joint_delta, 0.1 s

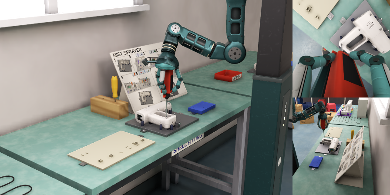R joints -22 -10 124 38 -99 117, 283 153 195, 0 -1 -100, 10 -100 1, 38, tips 0 -23 150, 26 15 152, -25 15 152. Torso joints 820. Base. Camera -481 1586 674, 49 -82 -30, -86 -52 0

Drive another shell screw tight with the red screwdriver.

R500498494499507495485t500525486i463479477m537479476 B500500500
